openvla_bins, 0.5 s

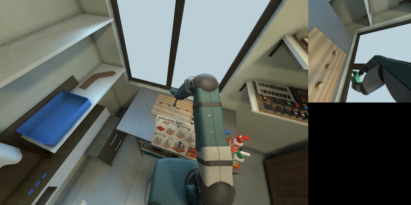R 198 -65 1027, 45 23 86, -61 -62 49, 7, tips 15 31 124, 16 61 125, 6 44 63. Base. Camera 1028, 0 -61 -79

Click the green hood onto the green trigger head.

128 128 128 129 128 128 0 128 128 128 128 128 128 128 128 128 58 128 128
